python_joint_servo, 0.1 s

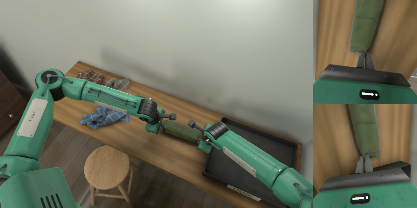R joints 113 41 -126 106 -86 47 148, 622 -176 42, 26 23 -94, 96 3 27, 5. L joints 97 25 -104 102 78 -64 -3, 608 17 43, 29 -18 -94, -96 -13 -27, 4. Torso joints 579. Base. Camera 133 -191 927, 53 26 -80, 44 -90 0
right.servo_j([1.964, 0.709, -2.200, 1.851, -1.507, 0.815, 2.587])
right.gripper.move(0.005)
left.servo_j([1.693, 0.437, -1.821, 1.788, 1.370, -1.114, -0.048])
left.gripper.move(0.004)
torso.move(0.579)
base.move(0.000, 0.000, 0.000)

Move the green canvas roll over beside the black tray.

right.servo_j([1.937, 0.730, -2.182, 1.880, -1.564, 0.818, 2.623])
right.gripper.move(0.000)
left.servo_j([1.687, 0.439, -1.831, 1.815, 1.339, -1.110, -0.014])
left.gripper.move(0.006)
torso.move(0.581)
